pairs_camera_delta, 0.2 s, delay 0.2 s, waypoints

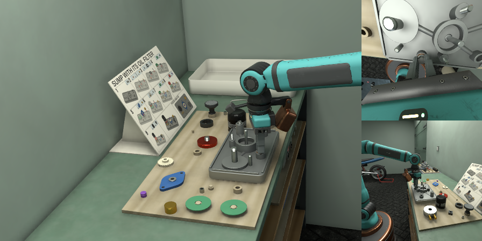R 244 83 1502, 9 91 41, -3 -41 91, 16. Camera 788, -10 -91 -41

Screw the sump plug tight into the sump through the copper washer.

position x=+0 y=-1 z=+0 rotation rx=+0.2 ry=+2.7 rz=+1.2 grip=-16
